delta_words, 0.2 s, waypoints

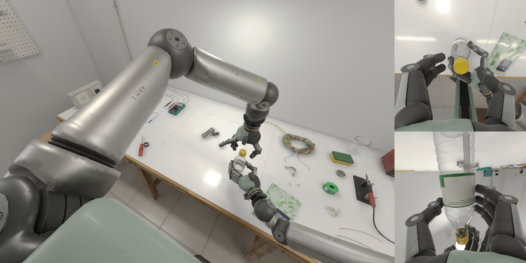R 203 654 419, -18 22 96, -98 0 -19, 57, tips 0 -40 145, 23 35 146, 0 35 146, -23 34 146. L 201 548 423, 0 100 1, 85 0 -53, 61, tips 0 42 145, 23 -37 146, 0 -36 146, -23 -97 134. Camera 769, 0 71 71, 100 0 0

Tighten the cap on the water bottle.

R right 1 down 3 near 1 tipaway 0 open 17t500491500i500512500m500512500r500513500 L right 0 tipaway 0 open 1t500499500i500499500m500498500r500495496
